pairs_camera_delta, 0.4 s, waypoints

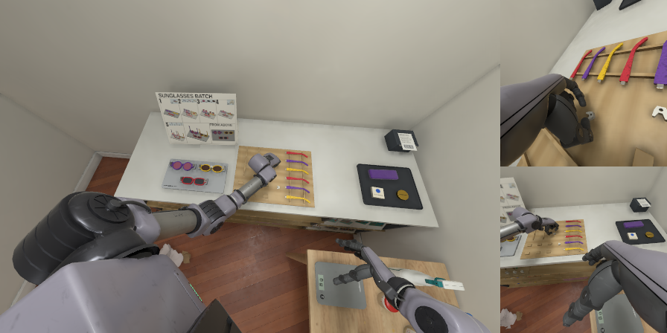R 268 282 511, -57 38 73, 44 -61 66, 96, tips 15 -12 123, 26 105 124, 5 106 125, -16 106 122, -40 102 103. L 120 11 964, 0 42 91, -70 65 -30, 11, tips 16 -28 109, 22 -65 110, 5 -44 74, -11 -40 66, -27 -37 60. Base. Head 46 65. Camera 1727, 0 -42 -91

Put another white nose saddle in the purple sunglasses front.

R: position x=+0 y=+0 z=+0 thumb thumb_x=+0 thumb_y=+0 thumb_z=+0 index index_x=+0 index_y=+0 index_z=+0 ring ring_x=+0 ring_y=+0 ring_z=+0 | L: position x=-1 y=+7 z=+15 grip=+1 thumb thumb_x=+0 thumb_y=+0 thumb_z=+0 index index_x=+0 index_y=+0 index_z=+0 middle middle_x=+0 middle_y=+0 middle_z=+0 ring ring_x=+0 ring_y=+0 ring_z=+0 little little_x=+0 little_y=+0 little_z=+0 | base forward=+0 left=+0 turn_left=+0.0
